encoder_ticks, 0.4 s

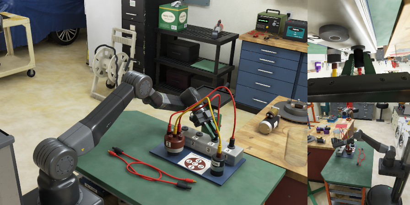R joints 5 74 41 -54 85 116, 736 -273 97, -22 -79 -57, 96 -27 1, 20. Torso joints 521. Base. Camera -504 -879 904, 71 56 -43, 63 -78 2
2100,2885,2511,1429,3011,3373,20,521,0,0,2048

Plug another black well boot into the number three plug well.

2101,2882,2512,1431,3008,3373,31,521,0,0,2048
